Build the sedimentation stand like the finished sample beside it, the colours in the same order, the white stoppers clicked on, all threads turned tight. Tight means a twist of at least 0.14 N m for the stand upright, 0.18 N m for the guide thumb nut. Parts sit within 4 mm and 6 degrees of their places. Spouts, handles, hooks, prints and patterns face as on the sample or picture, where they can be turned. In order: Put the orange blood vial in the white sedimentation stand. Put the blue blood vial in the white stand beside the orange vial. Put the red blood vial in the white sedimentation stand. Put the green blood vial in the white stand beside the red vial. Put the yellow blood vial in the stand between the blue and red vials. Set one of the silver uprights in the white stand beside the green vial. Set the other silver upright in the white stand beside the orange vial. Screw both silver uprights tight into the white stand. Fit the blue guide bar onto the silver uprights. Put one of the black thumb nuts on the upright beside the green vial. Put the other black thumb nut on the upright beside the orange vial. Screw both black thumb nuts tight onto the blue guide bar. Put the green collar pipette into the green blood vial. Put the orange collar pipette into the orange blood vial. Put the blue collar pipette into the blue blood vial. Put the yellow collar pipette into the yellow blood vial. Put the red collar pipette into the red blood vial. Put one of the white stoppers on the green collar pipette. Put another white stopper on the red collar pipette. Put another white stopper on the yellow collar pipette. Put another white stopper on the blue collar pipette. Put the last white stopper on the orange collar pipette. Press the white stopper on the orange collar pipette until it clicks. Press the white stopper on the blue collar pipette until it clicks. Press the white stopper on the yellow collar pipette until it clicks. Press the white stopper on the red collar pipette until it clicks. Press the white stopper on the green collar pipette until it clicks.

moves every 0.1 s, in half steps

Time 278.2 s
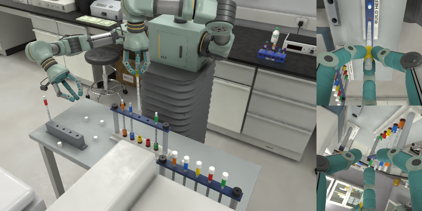C535 R415647481562568461554500584024t500480646i517510647m483510647e393628570 L481612471499600500503500600008t500511646i511494646m490494646e552561471

R429488527528498546500
R429488527528498546500
R429488527527498544500
R429490527527500544500
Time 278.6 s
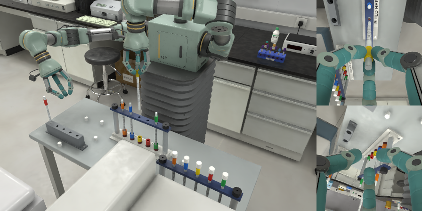C535 R403646485543586473553500585024t500480646i517510647m483510647e393616567 L481612471500600500503500600008t500511646i511494646m490494646e552561471

R429492527527500544500
R429494527527500544500
R429496527527498544500
R429500527527498544500
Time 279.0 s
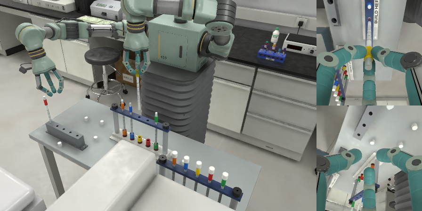C535 R391646489522597486553500585024t500480646i517510647m483510647e395606565 L481612471500600500503500600008t500511646i511494646m490494646e552561471

R429506527528498546500
R433512526526500540500
R444520523519500530500
R461522518
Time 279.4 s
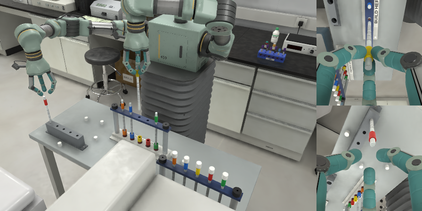C535 R379648493502600499552500585024t500480646i517510647m483510647e397600561 L481612471500600500503500600008t500511646i511494646m490494646e552561471

R478518511
R492510507
hold
hold
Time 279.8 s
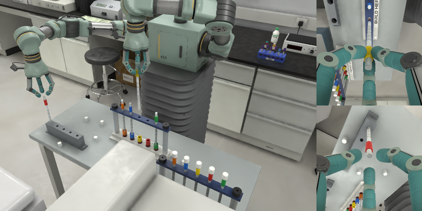C535 R377651494500600500552500585024t500480646i517510647m483510647e397601561 L481612471500600500503500600008t500511646i511494646m490494646e552561471

hold
R504526501 L506520500501500502500
R504552501 L506540500501500504500
R505562503 L506550500
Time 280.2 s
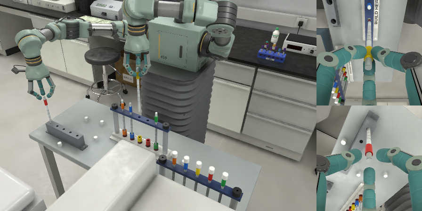C535 R377655494500600500552500585024t500480646i517510647m483510647e396603562 L482615471499600500503500600008t500511646i511494646m490494646e553562470

R504550501 L504542499
R504528501 L504526501
hold
hold
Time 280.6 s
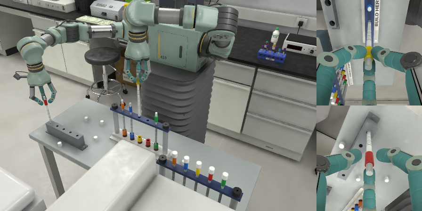C535 R377661494500600500552500585024t500480646i517510647m483510647e396607562 L482620471498600500503500600008t500511646i511494646m490494646e554565467

hold
hold
hold
hold
hold
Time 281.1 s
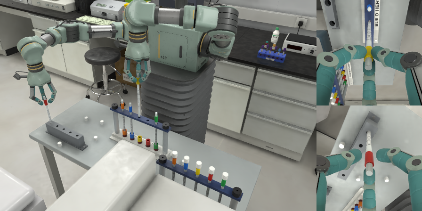C535 R377661494500600500552500585024t500480646i517510647m483510647e396607562 L482620471498600500503500600008t500511646i511494646m490494646e554565467

L502498499
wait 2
Li490507494m509505495
L502498501
hold
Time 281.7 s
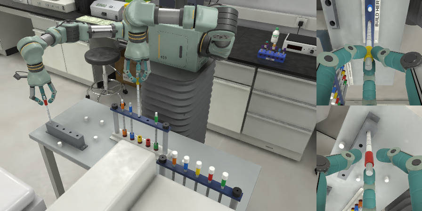C535 R377661494500600500552500585024t500480646i517510647m483510647e396607562 L482620470498600500503500600008t500511646i511494646m490494646e553565467

hold
L505498503
L505500503
L505502503
L505504503
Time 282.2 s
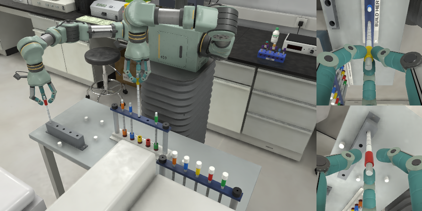C535 R377661494500600500552500585024t500480646i517510647m483510647e396607562 L482620471498600500503500600008t500511646i511494646m490494646e553566467

L504508501
L504512501
L502510501
hold
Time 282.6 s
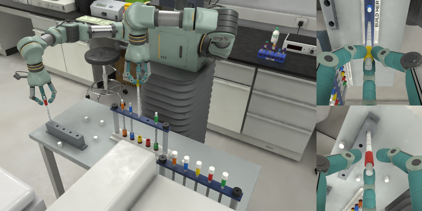C535 R377661494500600500552500585024t500480646i517510647m483510647e396607562 L482622471498600500503500600008t500511646i511494646m490494646e554567466

hold
hold
L505522503
L504548501
L504582501
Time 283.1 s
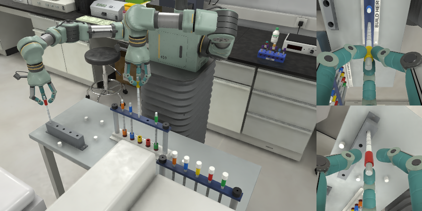C535 R377661494500600500552500585024t500480646i517510647m483510647e396607562 L482625471498600500503500600008t500511646i511494646m490494646e553568465

L504604499
L504610501
L504604501
L503588503
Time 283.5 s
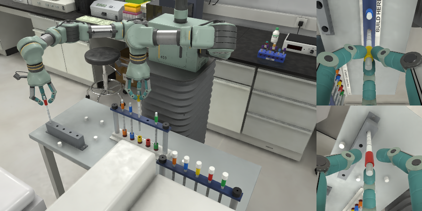C535 R377661494500600500552500585024t500480646i517510647m483510647e396607562 L482641470498600500503500600008t500511646i511494646m490494646e553577460

L503572503i489506494
L503560503
L502554501
L502544501
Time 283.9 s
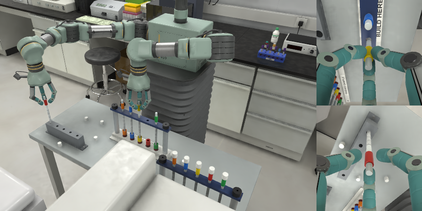C535 R377661494500600500552500585024t500480646i517510647m483510647e396607562 L482652471498600500503500600008t500511646i511494646m490494646e552584457

L504534501
hold
L504508501
hold
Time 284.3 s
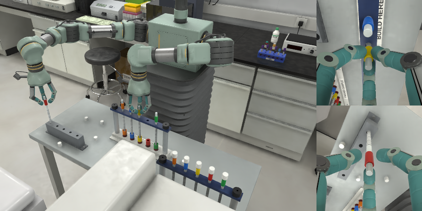C535 R377661494500600500552500585024t500480646i517510647m483510647e396607562 L482657471498600500503500600008t500511646i511494646m490494646e551586456

hold
Rt500503500i497498500m504498500 Lt500494497i492505495m507504496
Rt500504500i496498500m504497500 Lt500498499i497502499m502501499
Ri496498500m504497500 Lt500501500i501500500m499500500
Rt500504500i496498500m505497500 Lt500502500i502499500m498499500
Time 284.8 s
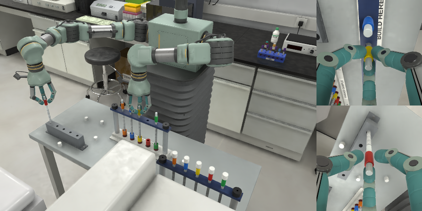C535 R377661494500600500552500585017t500483646i514508647m486508647e396607562 L482657471498600500503500600010t500512646i512493646m489493646e551586456

Rt500504500i496497500m505497500 Lt500503500i503498500m497498500
Rt500504500i496497500m505497500 Lt500504500i504498500m496498500
Rt500504501i495497500m505497500 Lt500510500i508495500m492495500
Rt500501499i497498498m504498498 Lm493496500
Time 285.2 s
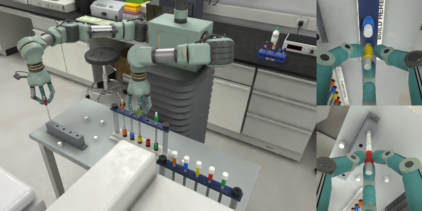C535 R377661494500600500552500585010t500486647i512506648m489506648e396607562 L482657471498600500503500600019t500517646i516491646m485491646e551587456

Rt500505497i493496495m507496495
Rt500508495i489494492m511494492
L502494501
R502490501i490495494 L502478501
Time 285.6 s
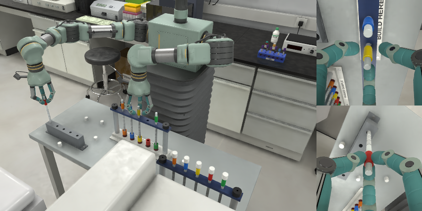C535 R377661494500600500552500585008t500487646i511506646m491505646e396607562 L482657471498600500503500600031t500524646i521488646m480488646e551586456

R504480501 L504454501
R505458503 L508420498
R505436503 L516394489500498500500
R506404500 L535390471500496500500
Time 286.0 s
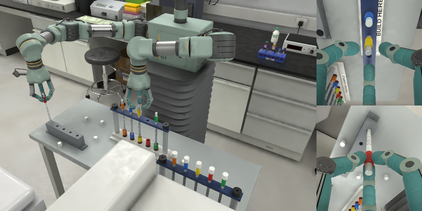C535 R377656494500600500552500585008t500487646i511506646m491505646e396604562 L482648470498600500503500600032t500524646i521488646m479488646e553581458

R510380497 L560404449500494500500
R527366486 L583442428500494500500
R548368473 L597478413499494498500
R573382458 L603514409499494498500
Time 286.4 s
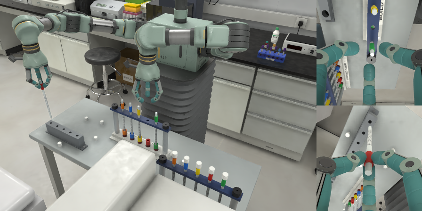C535 R380638492501600500552500585008t500487646i511506646m491505646e400593559 L493636461498600500499500600032t500524646i521488646m479488646e565575459

R591398448 L601536410499492498500
R606414444e554454434 L597554413499492498500
R617428443 L594566416499492498500
R623440443 L591574419499494498500
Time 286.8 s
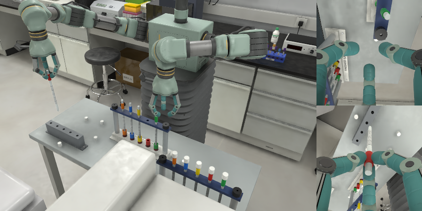C535 R395623484500600500552500585008t500487646i511506646m491505646e408584551 L508643447499600500495500600032t500524646i521488646m479488646e579580456

R627448444 L588582422499494498500
R632454447 L583588428500494500500
R635460450 L580594431498492501500
R639466455 L573602437
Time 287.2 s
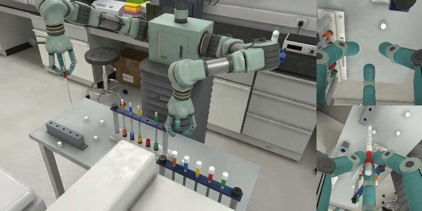C535 R415616475500600500552500585008t500487646i511506646m491505646e417579542 L521657435499600501492499600032t500524646i521488646m479488646e589589454

R641470461 L567606443498492499500
R640474465 L555606453499494498500
R641478469501500498500 L542600465499494498500
R643482475t500508496i491494495m509495495 L527584478
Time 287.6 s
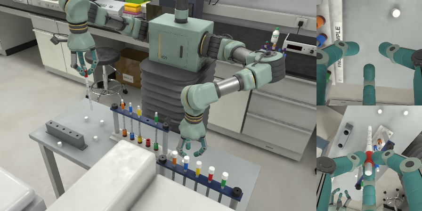C535 R437612468500600500552500585008t500487646i511506646m491505646e426576535 L531674426500600500488500599032t500524646i521488646m479488646e595599453

R644486479e570500446 L516566489
R646488484e570504448 L506540498
R647490488 Le491508496
R646494495
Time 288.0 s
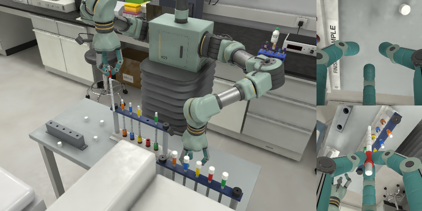C535 R460610465501600501552499585008t500487646i511506646m491505646e437575527 L533683424500600500487500599032t500524646i521488646m479488646e595604452

R645496497
R636502502
R622504504
R596508507
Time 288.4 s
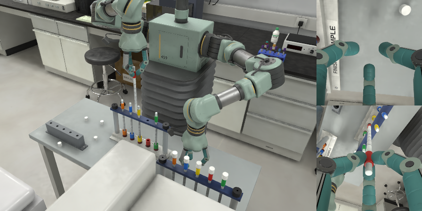C535 R481610464501600501552499585008t500487646i511506646m491505646e448575521 L533683424500600500487500599032t500524646i521488646m479488646e595603452

R569510509
R542508509 L499496502
hold
hold
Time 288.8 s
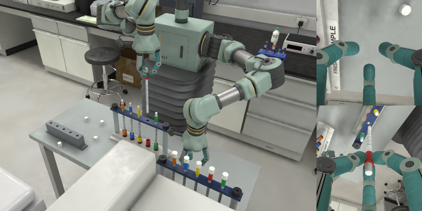C535 R491611465501600501552499585008t500487646i511506646m491505646e452576519 L533683424500600500487500599032t500524646i521488646m479488646e594603452

hold
hold
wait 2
R495498506 L499496504
L497496505
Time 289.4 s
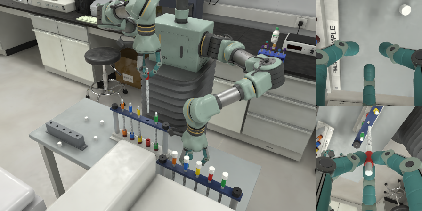C535 R491612465501600501552499585008t500487646i511506646m491505646e452577519 L533683424500600500487500599032t500524646i521488646m479488646e594603452

hold
hold
R497498505
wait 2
R502520506499500502500
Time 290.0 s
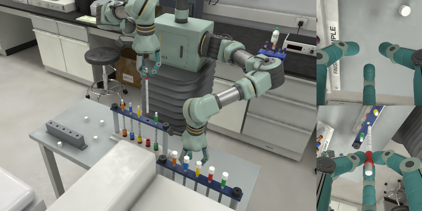C535 R490612465501600501552499585008t500487646i511506646m491505646e451577519 L532683425500600500487500599032t500524646i521488646m479488646e594603452

R504540507497500503500
R504550507
R504544505
R501528504498500501500
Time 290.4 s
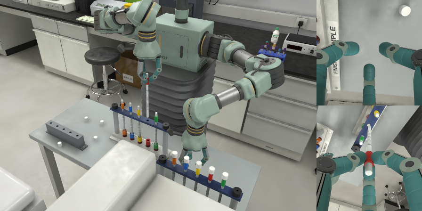C535 R491617466500600500552500585008t500487646i511506646m491505646e449581518 L532683425500600500487500599032t500524646i521488646m479488646e594603452

hold
hold
hold
hold
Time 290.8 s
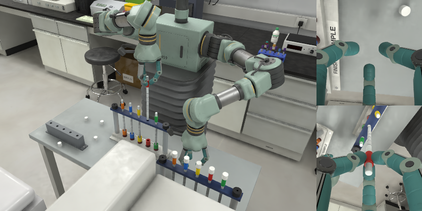C535 R491620465499600499552501585008t500487646i511506646m491505646e448583517 L532683425500600500487500599032t500524646i521488646m479488646e594603452

hold
R499500502
R499502502
R499504502
R499508504
R499512504
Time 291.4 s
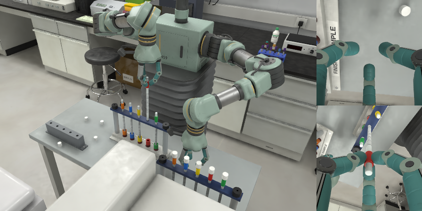C535 R491621465499600499552501585008t500487646i511506646m491505646e448583517 L532683425500600500487500599032t500524646i521488646m479488646e594603452

hold
hold
hold
hold
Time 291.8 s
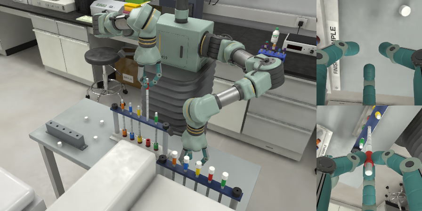C535 R491622465499600499552501585008t500487646i511506646m491505646e447585517 L532683425500600500487500599032t500524646i521488646m479488646e594603452

R501522504e497528490
R499548504
R499584504
R499604502
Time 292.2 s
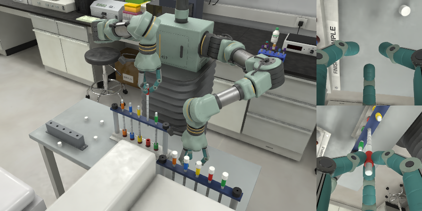C535 R491630465499600499552501585008t500487646i511506646m491505646e446590516 L532683425500600500487500599032t500524646i521488646m479488646e594603452

R499610504
R499604504
R499586504
R501572504
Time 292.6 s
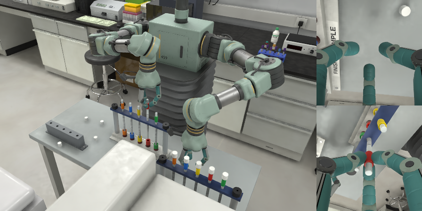C535 R491647465499600499552501585008t500487646i511506646m491505646e442602514 L532683425500600500487500599032t500524646i521488646m479488646e594603452

R501560504
R501554504e500550494
R499544504t500509495
R499532504
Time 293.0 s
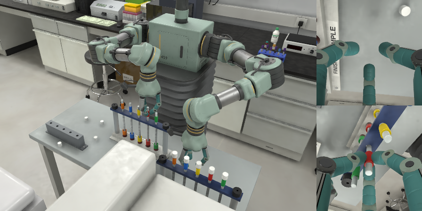C535 R491655465499600499552501585008t500487646i511506646m491505646e441610513 L532683425500600500487500599032t500524646i521488646m479488646e594603452

R499518504
hold
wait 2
Rt500506497i493495497m506496497
Rt500502499i498498499m502498499 Lt500497499i496502499m504502499
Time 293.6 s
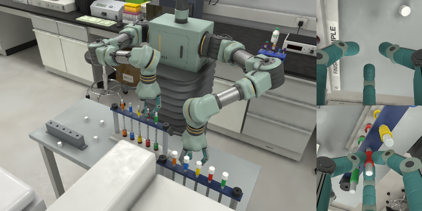C535 R491657466499600499552501585009t500487645i511506646m490505646e441612513 L532683425500600500487500599032t500524646i521488646m479488646e594603452

Rt500499500i501500500m499500500 Lt500499500i499501500m501501500
Rt500498500i502501500m498501500 Lt500497499i497502499m504502499
Rt500497500i503502500m497502500 Lt500501501i501500501m499500501
Rt500496500i504502500m496502500 Li500500501
Rt500493500i506504500m492505500 Lt500501501
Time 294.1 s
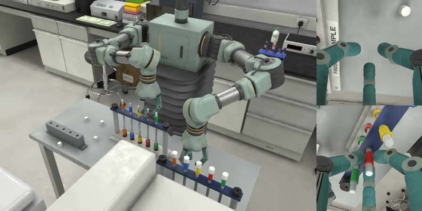C535 R491657466499600499552501585015t500483646i514508646m487507646e441612513 L532683425500600500487500599028t500522647i519489647m481489647e594603452

Rt500495501
Rt500496501i504503500
hold
R499494502 L504496505
